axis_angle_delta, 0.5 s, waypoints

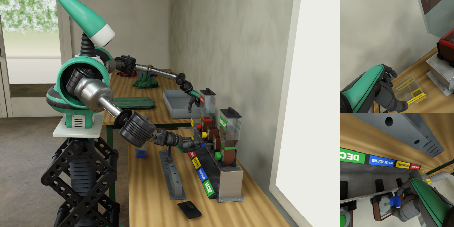R 524 -59 905, 100 3 6, 2 70 -72, 16, tips 14 25 124, 15 67 126, 7 44 66, -10 42 59, -22 41 53. L 604 390 936, 0 0 -100, -100 3 0, 50, tips 15 -2 125, 15 -91 126, 7 -43 74, -10 -40 66, -22 -39 59. Base. Camera 196 -1385 1484, 13 95 -30, 99 -13 2

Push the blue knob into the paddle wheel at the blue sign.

right position: 2.3 -0.1 0.2; gripper: 0.0; thumb: 0.7 4.4 -2.1; index: 0.9 -4.4 -2.4; middle: 0.0 0.1 -0.1; ring: 0.0 0.1 -0.1; little: 0.0 0.1 -0.1
left position: 0.0 0.0 0.0; gripper: 5.0; thumb: 0.0 0.1 0.0; index: 0.0 0.0 0.0; middle: 0.0 0.0 -0.1; ring: 0.0 0.0 0.0; little: 0.0 0.0 0.0
base: 0.0 0.0 0.0
